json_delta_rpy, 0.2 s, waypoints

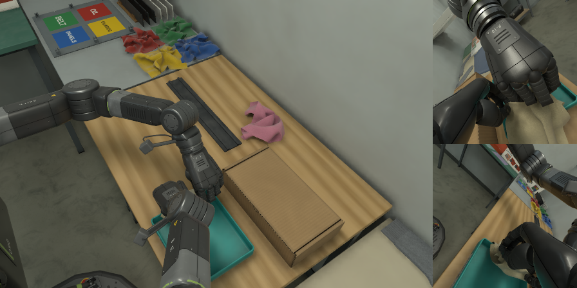R 413 -86 90, 7 11 -99, -1 99 11, 0, tips 15 51 120, 21 56 125, 3 57 125, -13 52 122, -28 54 110. L 504 -86 91, 0 0 -100, 0 100 0, 0, tips 16 -46 121, 21 -60 125, 5 -55 124, -13 -54 122, -28 -55 110. Base. Camera 286 -503 841, 35 55 -76, 84 -54 0

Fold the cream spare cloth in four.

{"right": {"position": {"x": 0.1, "y": -17.0, "z": -8.0}, "rotation": {"roll": 1.0, "pitch": -0.1, "yaw": 0.0}, "thumb": {"thumb_x": 3.7, "thumb_y": 17.4, "thumb_z": -9.7}, "index": {"index_x": -1.4, "index_y": -15.6, "index_z": -7.3}, "middle": {"middle_x": 1.2, "middle_y": -8.1, "middle_z": -4.1}, "ring": {"ring_x": 0.0, "ring_y": -0.1, "ring_z": 0.0}, "little": {"little_x": 0.0, "little_y": -0.1, "little_z": 0.0}}, "left": {"position": {"x": -0.5, "y": -16.8, "z": -8.5}, "rotation": {"roll": 1.0, "pitch": 0.1, "yaw": 0.0}, "thumb": {"thumb_x": 2.0, "thumb_y": -21.4, "thumb_z": -11.2}, "index": {"index_x": -1.0, "index_y": 17.8, "index_z": -7.0}, "middle": {"middle_x": -0.2, "middle_y": 4.1, "middle_z": -2.1}, "little": {"little_x": -0.1, "little_y": 0.1, "little_z": 0.0}}}
